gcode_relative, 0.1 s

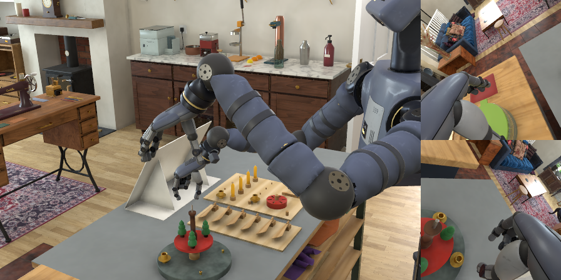R 623 -245 191, 1 -2 -100, 100 6 1, 26, tips 15 18 124, 15 75 126, 6 44 74, -10 40 66, -21 39 60. L 610 226 522, 0 0 -100, -94 34 0, 96, tips 15 12 123, 21 -106 124, 4 -106 125, -13 -107 122, -28 -104 102. Base. Camera 511 1235 930, 2 -94 -35, -100 -1 -3

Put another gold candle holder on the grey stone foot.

T1 G91 G1 X-11.6 Y-14.5 Z0.8 A-0.6 B0.0 C0.2 S27.9
